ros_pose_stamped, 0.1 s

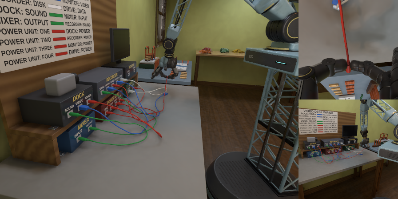R 550 -400 97, -7 -39 -92, 90 -43 11, 4, tips 0 -14 159, 30 105 173, 0 13 160, -30 104 172. Camera 847 884 421, -12 -93 -35, -99 12 2
pose: {position: {x: 0.5501, y: -0.4000, z: 0.0971}, orientation: {x: 0.835, y: 0.513, z: -0.136, w: 0.148}}
gripper: {position: 0.0040}
thumb: {thumb_x: 0.0000, thumb_y: -0.0139, thumb_z: 0.1585}
index: {index_x: 0.0303, index_y: 0.1046, index_z: 0.1725}
middle: {middle_x: 0.0000, middle_y: 0.0133, middle_z: 0.1603}
ring: {ring_x: -0.0303, ring_y: 0.1042, ring_z: 0.1722}

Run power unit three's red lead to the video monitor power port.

pose: {position: {x: 0.5707, y: -0.3952, z: 0.1120}, orientation: {x: 0.790, y: 0.579, z: -0.120, w: 0.164}}
gripper: {position: 0.0000}
thumb: {thumb_x: 0.0000, thumb_y: 0.0021, thumb_z: 0.1475}
index: {index_x: 0.0303, index_y: 0.1068, index_z: 0.1712}
middle: {middle_x: 0.0000, middle_y: -0.0107, middle_z: 0.1433}
ring: {ring_x: -0.0303, ring_y: 0.1002, ring_z: 0.1742}
